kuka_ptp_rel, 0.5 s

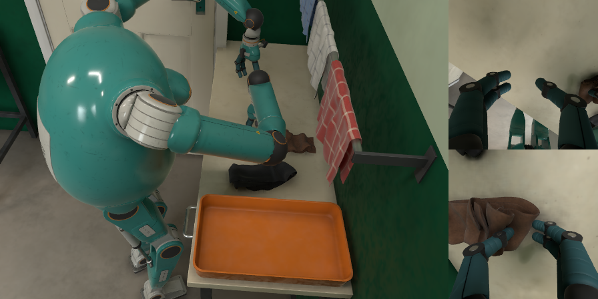R joints 66 26 -64 89 -127 94 104, 461 -42 800, 13 -9 -99, -83 53 -16, 29, tips 0 -24 145, 12 23 146, -12 22 147. L joints 105 51 -110 87 -72 60 -29, 512 181 890, 1 -1 -100, 20 -98 1, 40, tips 0 29 146, 12 -28 146, -12 -28 147. Torso joints 482. Base. Camera -131 -856 1760, 33 61 -72, 90 -44 4

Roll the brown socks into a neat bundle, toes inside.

R: PTP_REL {A1 0.10, A2 0.05, A3 -0.72, A4 0.41, A5 -1.46, A6 -0.12, A7 0.63}
R: GRIP(12.8)
R: SET_thumb({thumb_x 0.0, thumb_y 7.9, thumb_z -0.5})
R: SET_index({index_x 0.0, index_y -8.8, index_z -0.7})
R: SET_middle({middle_x 0.0, middle_y -9.6, middle_z -0.7})
L: GRIP(40.7)
